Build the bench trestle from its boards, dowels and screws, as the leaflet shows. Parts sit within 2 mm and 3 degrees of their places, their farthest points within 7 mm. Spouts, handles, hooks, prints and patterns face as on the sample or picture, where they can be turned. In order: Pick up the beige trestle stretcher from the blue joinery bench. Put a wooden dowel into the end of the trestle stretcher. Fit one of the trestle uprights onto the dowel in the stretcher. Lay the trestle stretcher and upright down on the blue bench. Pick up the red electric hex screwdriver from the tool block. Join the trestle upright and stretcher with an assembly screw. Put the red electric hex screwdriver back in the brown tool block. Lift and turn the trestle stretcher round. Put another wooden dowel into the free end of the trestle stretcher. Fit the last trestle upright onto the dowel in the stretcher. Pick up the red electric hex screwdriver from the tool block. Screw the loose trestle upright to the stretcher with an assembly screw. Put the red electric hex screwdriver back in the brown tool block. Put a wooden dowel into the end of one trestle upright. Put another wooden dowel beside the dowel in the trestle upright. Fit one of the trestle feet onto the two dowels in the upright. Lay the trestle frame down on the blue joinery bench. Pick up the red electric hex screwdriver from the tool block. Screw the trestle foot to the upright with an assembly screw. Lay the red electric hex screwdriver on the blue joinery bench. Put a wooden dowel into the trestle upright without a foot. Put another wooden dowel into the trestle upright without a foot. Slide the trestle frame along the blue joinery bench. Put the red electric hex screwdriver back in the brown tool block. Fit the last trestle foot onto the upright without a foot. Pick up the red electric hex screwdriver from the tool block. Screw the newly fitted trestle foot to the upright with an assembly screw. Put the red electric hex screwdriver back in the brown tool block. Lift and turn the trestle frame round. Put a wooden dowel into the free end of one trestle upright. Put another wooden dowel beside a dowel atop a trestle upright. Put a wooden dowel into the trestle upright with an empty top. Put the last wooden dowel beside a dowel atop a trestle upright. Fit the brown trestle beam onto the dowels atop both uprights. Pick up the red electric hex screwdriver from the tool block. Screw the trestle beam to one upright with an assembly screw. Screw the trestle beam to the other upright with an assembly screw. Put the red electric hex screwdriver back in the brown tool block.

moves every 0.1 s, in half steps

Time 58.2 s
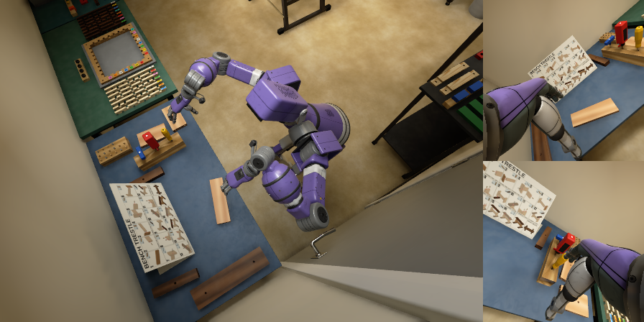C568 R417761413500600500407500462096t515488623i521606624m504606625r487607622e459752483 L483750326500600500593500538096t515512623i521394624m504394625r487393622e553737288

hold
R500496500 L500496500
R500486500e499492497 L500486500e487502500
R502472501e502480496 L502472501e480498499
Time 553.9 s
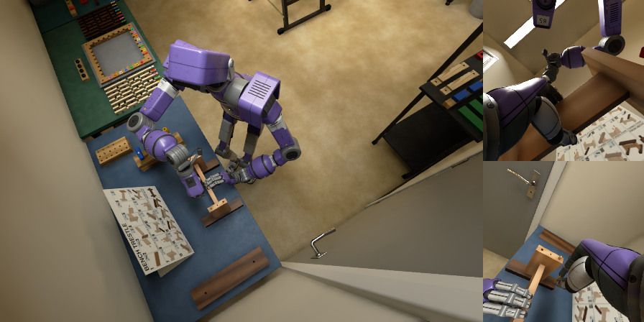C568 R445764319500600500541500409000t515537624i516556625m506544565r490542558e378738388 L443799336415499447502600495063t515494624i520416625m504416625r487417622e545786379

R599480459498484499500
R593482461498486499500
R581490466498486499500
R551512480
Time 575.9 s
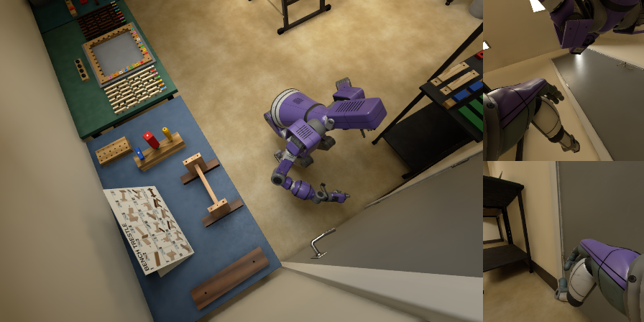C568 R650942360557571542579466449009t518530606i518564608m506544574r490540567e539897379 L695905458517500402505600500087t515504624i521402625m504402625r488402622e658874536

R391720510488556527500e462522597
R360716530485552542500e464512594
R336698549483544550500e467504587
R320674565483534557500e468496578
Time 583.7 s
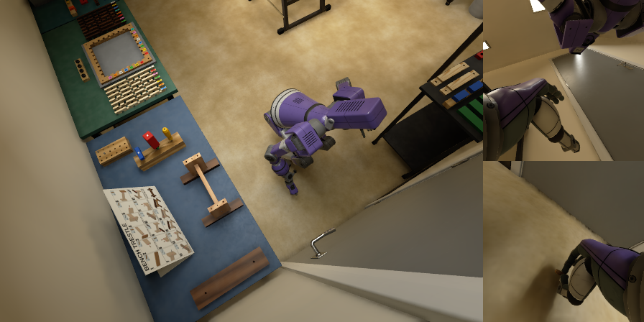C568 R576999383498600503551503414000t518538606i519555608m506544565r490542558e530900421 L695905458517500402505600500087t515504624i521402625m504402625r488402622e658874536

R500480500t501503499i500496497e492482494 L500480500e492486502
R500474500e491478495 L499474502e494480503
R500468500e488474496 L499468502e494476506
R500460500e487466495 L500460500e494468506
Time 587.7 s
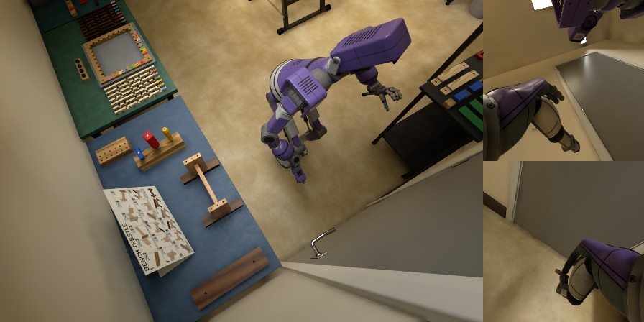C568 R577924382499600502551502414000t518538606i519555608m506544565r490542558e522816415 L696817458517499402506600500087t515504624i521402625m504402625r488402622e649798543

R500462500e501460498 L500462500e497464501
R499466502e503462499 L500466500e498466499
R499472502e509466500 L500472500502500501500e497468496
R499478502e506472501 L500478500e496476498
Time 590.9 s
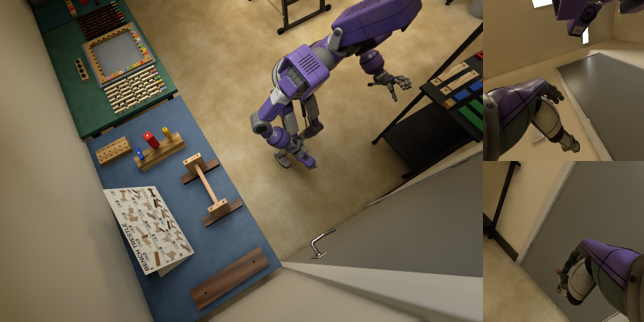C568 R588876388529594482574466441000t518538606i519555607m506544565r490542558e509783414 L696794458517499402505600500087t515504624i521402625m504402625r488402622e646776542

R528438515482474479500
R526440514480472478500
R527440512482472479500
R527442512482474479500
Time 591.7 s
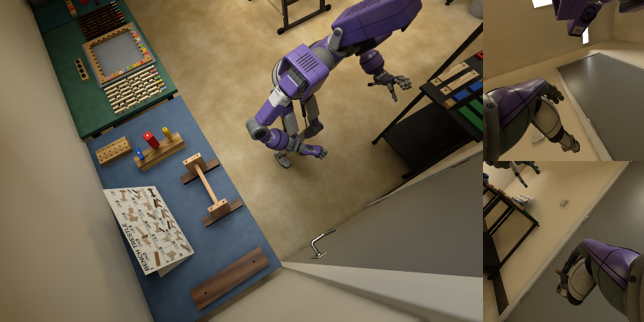C568 R600852394561575476574435482000t518538606i519555607m506544565r490542558e505776402 L696794458517499402505600500087t515504624i521402625m504402625r488402622e646776542

R527442512483474480500
R526442511482474479500
R527442512482472479500
R528444511483474480500
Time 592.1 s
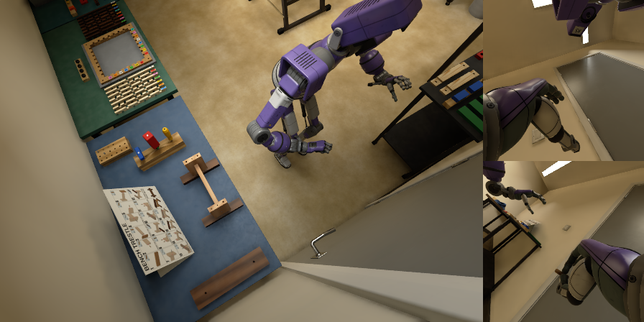C568 R607837397577560481563422508000t518538606i519555607m506544565r490542558e506772395 L696794458517499402505600500087t515504624i521402625m504402625r488402622e646776542

R528442511482474479500
R527442510482474479500
R528442511483474480500
R528444511483474482500
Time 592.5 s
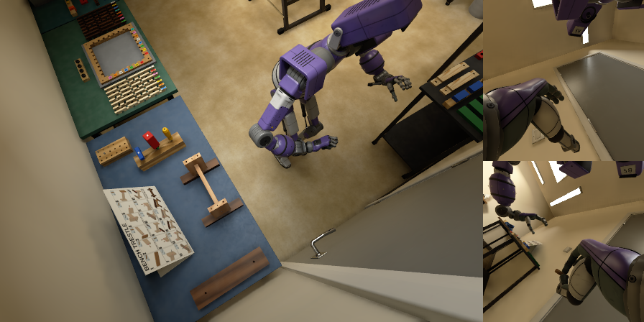C568 R614824400588546490547417530000t518538606i519555607m506544565r490542558e509770389 L696794458517499402505600500087t515504624i521402625m504402625r488402622e646776542

R527444510481474481500
R528442511482474479500
R529442509483474480500
R529442509483474480500
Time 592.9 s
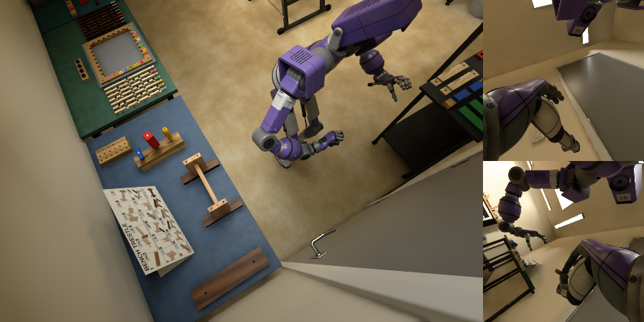C568 R620811402595532502527417549000t518538606i519555607m506544565r490542558e513768384 L696794458517499402505600500087t515504624i521402625m504402625r488402622e646776542

R529440509482474479500e531488467
R530442511482474479500
R531442510482474479500
R531442510483472482500
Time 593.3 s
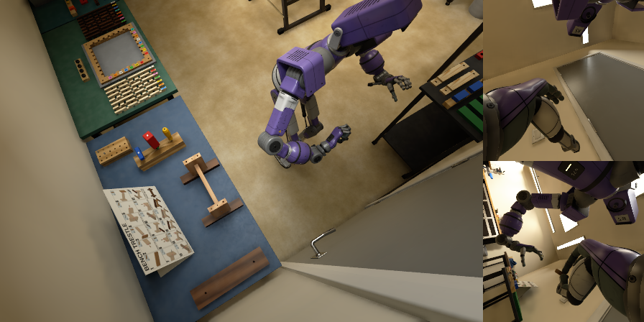C568 R627798405597519517504422563000t518538606i519555608m506544565r490542558e519766377 L696794458517499402505600500087t515504624i521402625m504402625r488402622e646776542

R531440510483474482500
R531442510482474479500
R529442509482474479500
R531440510482474479500
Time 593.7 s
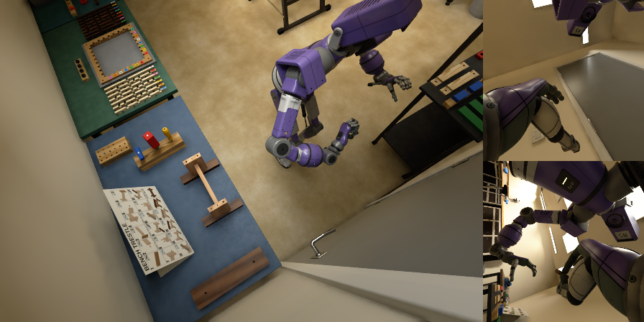C568 R633785408594508534480433571000t518538606i519555608m506544565r490542558e528763371 L696794458517499402505600500087t515504624i521402625m504402625r488402622e646776542

R531440510483474480500
R531442510483474482500
R532440508481474481500
R532442508482474479500e563476475
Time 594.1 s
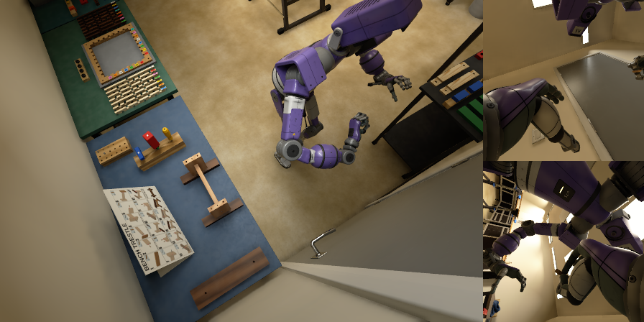C568 R639772410586501551457447573000t518538606i519555608m506544565r490542558e539760366 L696794458517499402505600500087t515504624i521402625m504402625r488402622e646776542

R533442511483474480500
R533440511483474482500i501495497
R534438509481476481500
R531438510482476479500t500502499
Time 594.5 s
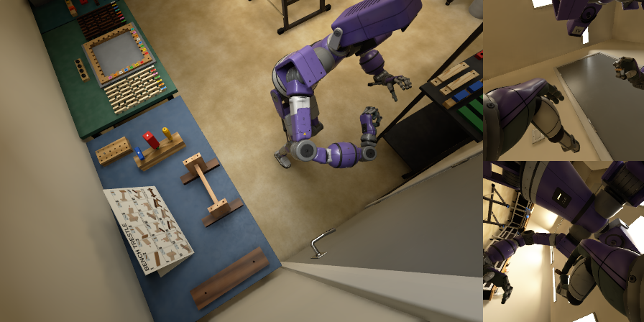C568 R646759413574497567437465569000t518538606i519555607m506544565r490542558e554754362 L696794458517499402505600500087t515504624i521402625m504402625r488402622e646776542

R533438511483474480500
R533440511483474482500
R531444510483476482500
R520464506489486487500
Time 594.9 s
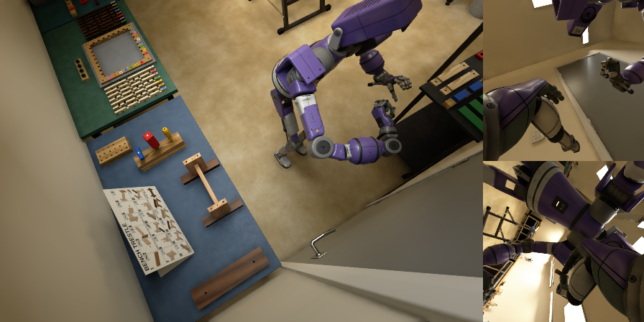C568 R652746416560497580421483559000t518537606i519555607m506544565r490542558e570747361 L696794458517499402505600500087t515504624i521402625m504402625r488402622e646776542

R508488502497496496500
R500498500
hold
hold
R500502500500500500500
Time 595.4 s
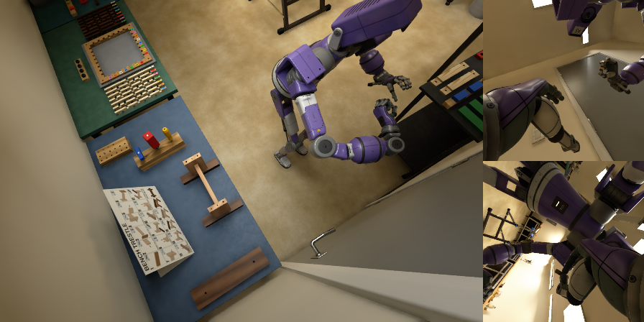C568 R652746416560497580421484559000t518537606i519555607m506544565r490542558e572746361 L696794458517499402505600500087t515504624i521402625m504402625r488402622e646776542

R508486502496494495500
R521462507489484487500
R528448511484478483500
R528450511485480485500e563450513
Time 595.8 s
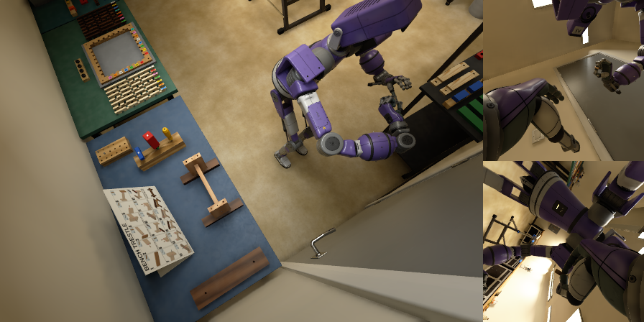C568 R656739417552498586414494551000t518537606i519555607m506544565r490542558e581741363 L696794458517499402505600500087t515504624i521402625m504402625r488402622e646776542

R517466507490486490500e543462509
R508484502
hold
hold
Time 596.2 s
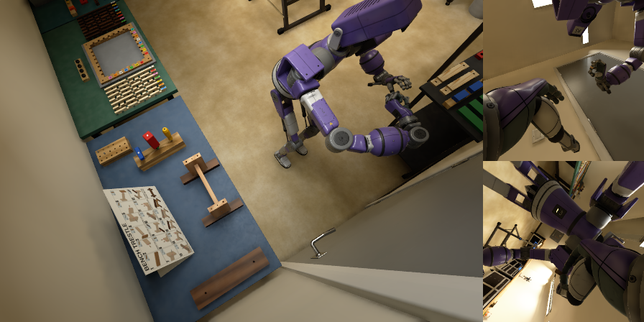C568 R658735418546500589411500546000t518537606i519555607m506544565r490542558e586736364 L696794458517499402505600500087t515504624i521402625m504402625r488402622e646777542

hold
hold
B500498497
B501495492
L498500499 B502491487
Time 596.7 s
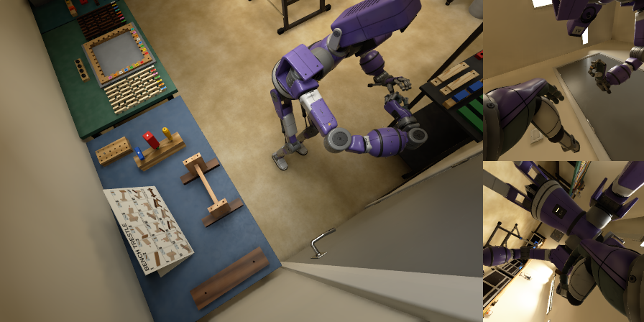C568 R656735416548500588412500548000t518537606i519555607m506544565r490542558e585736363 L695794456516499401505600500087t515504624i521402625m504402625r488402622e646776541

B503488484
B503486480
B504483476
B504480472
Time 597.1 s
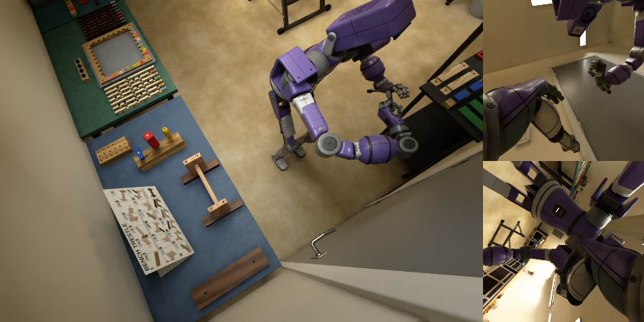C568 R648735406553500585415500553000t518537606i519555607m506544565r490542558e574736359 L689794443510499400505600500087t515504624i521402625m504402625r488402622e646777532

R498500499 B505477469
B505475465
B505474462
B505471458
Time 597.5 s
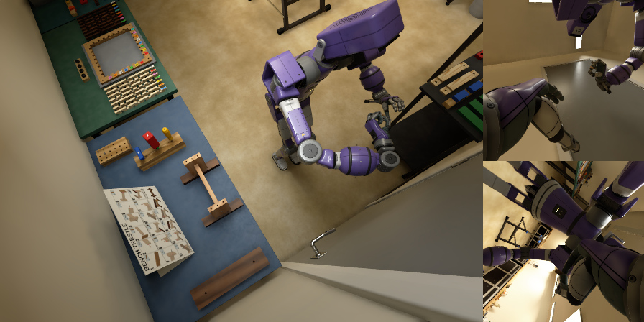C568 R633735391562500579421500562000t518537606i519555607m506544565r490542558e556736352 L678794423499499400505600499087t515504624i521402625m504402625r488402622e645777517

B506468455
B507467454
B507465451
B507464449
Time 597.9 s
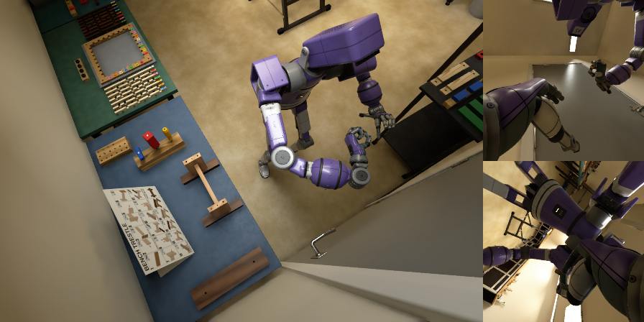C568 R611735373572500569431500572000t518537606i519555607m506544565r490542558e530736345 L660794399485499401505600499087t515504624i521402625m504402625r488402622e641777497

B507463447
B507461445
B507460444
B507460443
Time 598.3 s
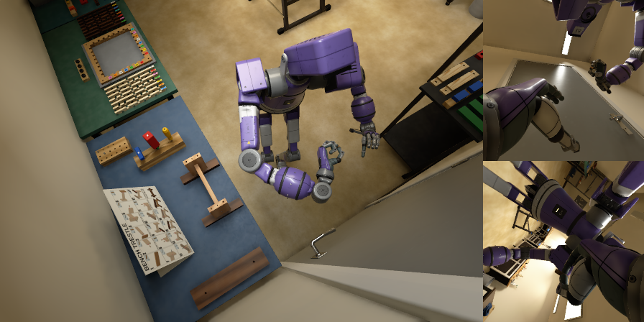C568 R583735357583500556444500583000t518537606i519555607m506544565r490542558e498736343 L635794374469499405505600498087t515504624i521402625m504402625r488402622e633777474

B507460443
B507459442
B507458441
B507460443
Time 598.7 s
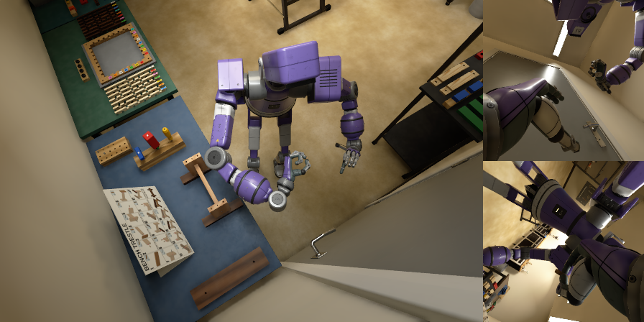C568 R550735345591500541459500591000t518537606i519555607m506544565r490542558e465736346 L605794353453499412504600497087t515504624i521402625m504402625r488402622e620777452

B507460444
B507460444
B507461445
B507463446
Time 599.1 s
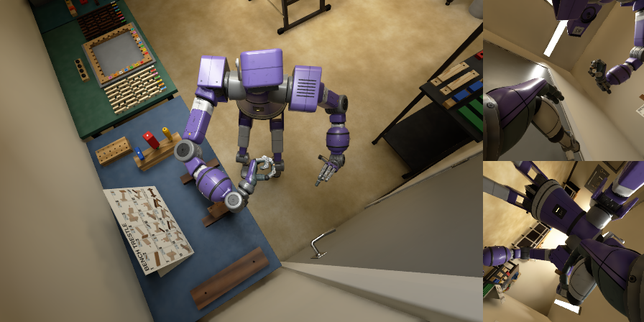C568 R518735339597500525475500597000t518537606i519555607m506544565r490542558e434736354 L573794338439499421504600496087t515504624i521402625m504402625r488402622e604777433

B507464448
B507465451
B507467453
B506468455
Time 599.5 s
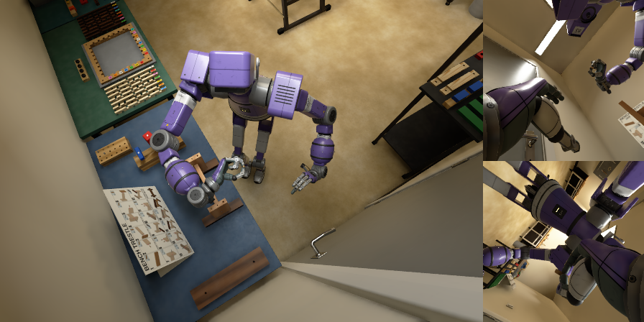C568 R489735338599500511489500599000t518537606i519555607m506544565r490542558e407736366 L543794329428499431503600496087t515504624i521402625m504402625r488402622e588777418

B506470457
B505472461
B505475464
B505477468
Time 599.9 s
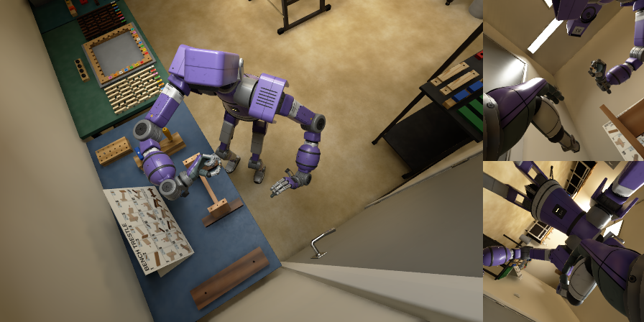C568 R466735341600500499501500600000t518537606i519555607m506544565r490542558e387736378 L519794325420499439503600495087t515504624i521402625m504402625r488402622e573777409

B504479471
B504482475
B503485478
B503488483
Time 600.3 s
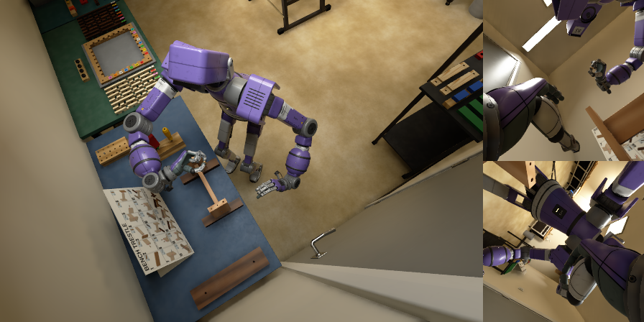C568 R453735343600500493507500600000t518537606i519555607m506544565r490542558e375736387 L505794325417499445502600495087t515504624i521402625m504402625r488402622e563777403

B502491487
B501494491
B501497495
hold
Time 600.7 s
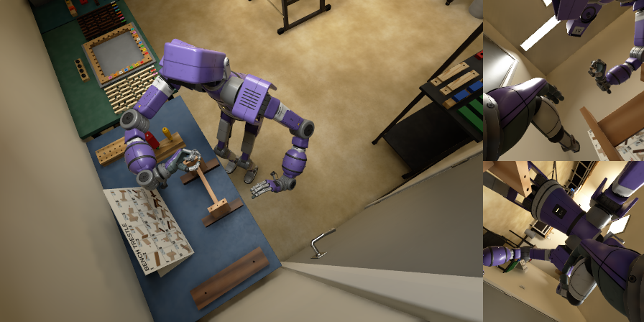C568 R448735345599500490510500599000t518537606i519555607m506544565r490542558e371736391 L499794324415499447502600495087t515504624i521402625m504402625r488402622e559777401

hold
hold
hold
R509512487500506500500
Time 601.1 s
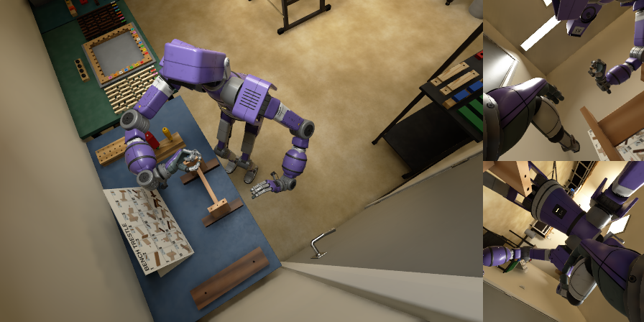C568 R448735344599500490510500599000t518537606i519555607m506544565r490542558e371736391 L499794324415499447502600495087t515504624i521402625m504402625r488402622e559777401

R519526469500512500500
R531542451500516500500
R538550441500520500500
R544558435500524500500
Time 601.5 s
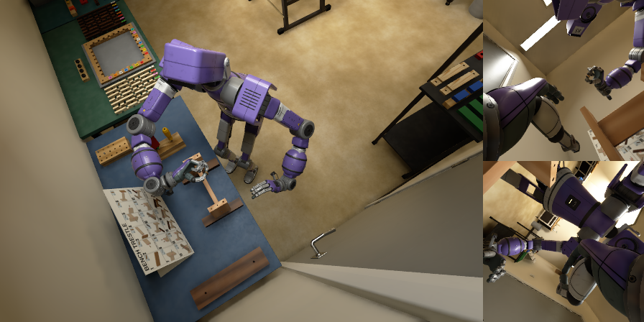C568 R455745333597500477523500597000t518537606i519555607m506544565r490542558e377740387 L499794324415499447502600495087t515504624i521402625m504402625r488402622e559777401

R546560431500528500500
R546562430500528500500
R546562430500526500500
R542560434499524502500
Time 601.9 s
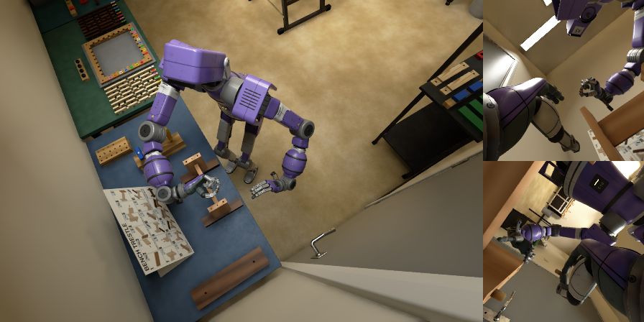C568 R463756319592500461539500592000t518537606i519555607m506544565r490542558e388746383 L499794324415499447502600495087t515504624i521402625m504402625r488402622e559776401

R537556443499522502500e551512482
R523550465500516500500e533504488
R508542486
R499524497
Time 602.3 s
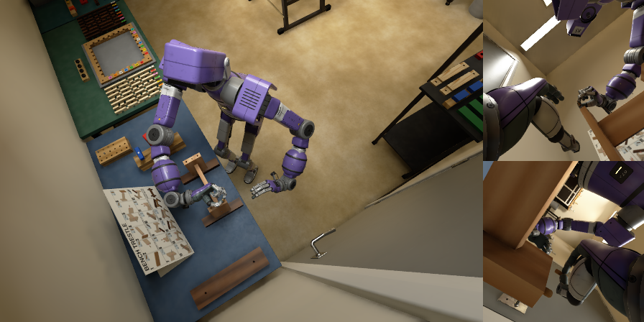C568 R468768311587500451549500587000t518537606i519555607m506544565r490542558e396748380 L499794324415499447502600495087t515504624i521402625m504402625r488402622e559776401

hold
R500500500
hold
R500502500
R495508502501500503500
R490514502
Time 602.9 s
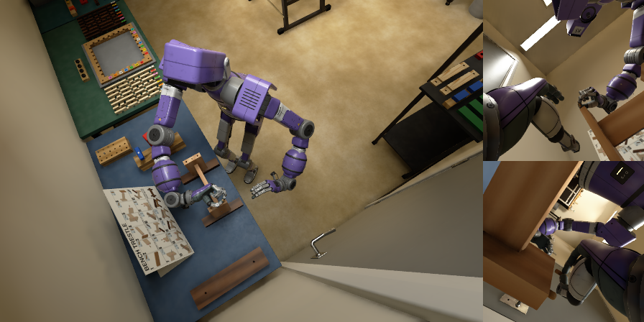C568 R468769311587500451549500587000t518537606i519555607m506544565r490542558e397748380 L499794324415499447502600495087t515504624i521402625m504402625r488402622e559776401

R493516501
R497514501
R500512500
R500510500
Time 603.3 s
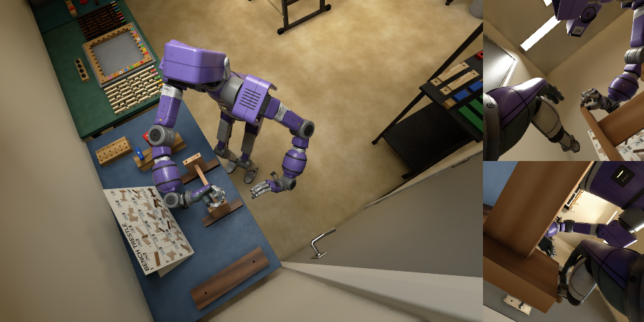C568 R467772311587501451549500587000t518537606i519555608m506544565r490542558e397749380 L499794324415499447502600495087t515504624i521402625m504402625r488402622e559776401

R500506500
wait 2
R498504499
Rt500503499i501497498
R498504499t500501500i500499500
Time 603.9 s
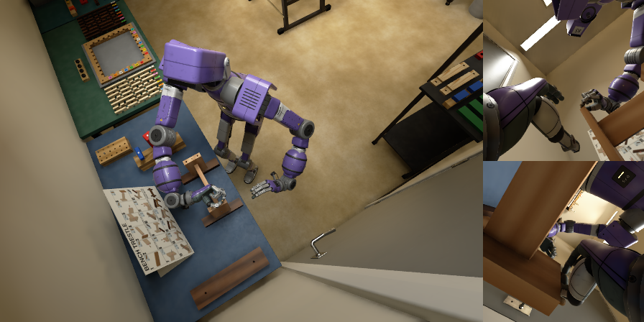C568 R467772311587501451549500587000t517537606i519555608m506544565r490542558e398749380 L499794324415499447502600495087t515504624i521402625m504402625r488402622e559776401

Rt500499500i500501500
Rt501498500i500501500
Rt501497500i500502500
Rt500497500i499503500
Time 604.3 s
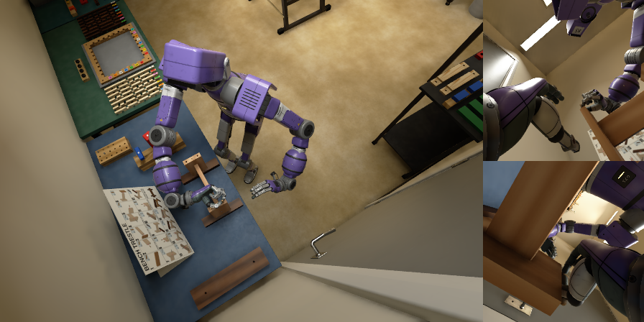C568 R467773311587501451549500587000t518535606i519556608m506544565r490542558e398750380 L499794324415499447502600495087t515504624i521402625m504402625r488402622e559776401

Rt500494501i499507499m500500502r500500501
Rt500495500i499507500m500499505r500499504
Rt500495501m500500506r500499506
Rt500497500m500500506r500499505
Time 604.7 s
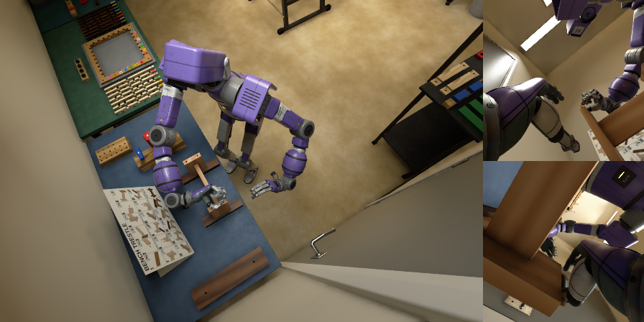C568 R467773311587501451549500587008t518530606i518564608m506543569r490541561e398750380 L499794324415499447502600495087t515504624i521402625m504402625r488402622e559776401

Rm500500505r500499504
hold
Rt499498500r500500502
hold
hold
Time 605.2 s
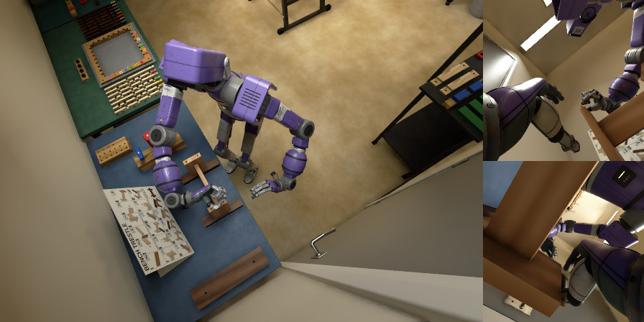C568 R467773311587501451549500587010t517529606i518564608m506543574r490540566e398750380 L499794324415499447502600495087t515504624i521402625m504402625r488402622e559776401

R486494506
R475486514
R470482518
R474484515t501501500
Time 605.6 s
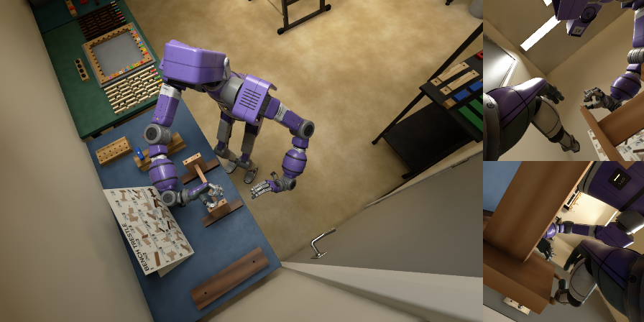C568 R463771313587501451549500587011t517528606i518564608m506543574r490540566e391749383 L499794324415499447502600495087t515504624i521402625m504402625r488402622e559776401

R485492508
hold
R500500500t500501500
hold
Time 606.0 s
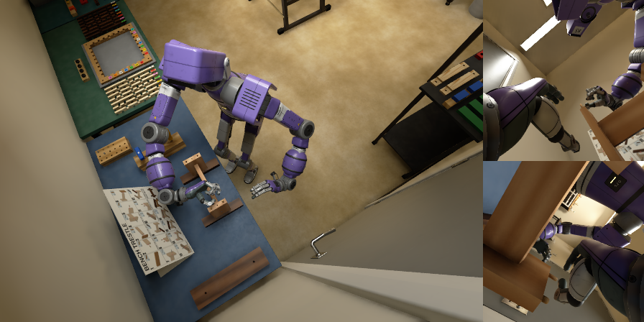C568 R461769314587501451549500587010t518529606i518564608m506543574r490540566e389749384 L499794324415499447502600495087t515504624i521402625m504402625r488402622e559776401

hold
Rt500497504i499504506
Rt500487514i497517515
Rt500473517i497531516
Rt499467512i499534508
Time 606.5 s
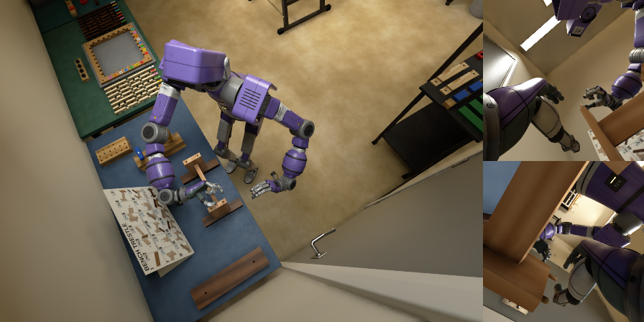C568 R461769314587501451549500587032t518516620i515582623m506543574r490540566e389749384 L499794324415499447502600495087t515504624i521402625m504402625r488402622e559776401

Rt499472503
Rt498484499i501510498
Rt498493499
hold
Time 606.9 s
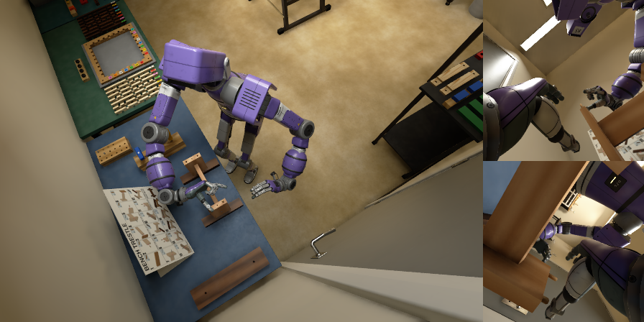C568 R461770314587501451549500587071t515488623i515605623m506543574r490540566e389749384 L499794324415499447502600495087t515504624i521402625m504402625r488402622e559776401

Ri500501500
hold
hold
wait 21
R506484501507510499500t500503501i500489502
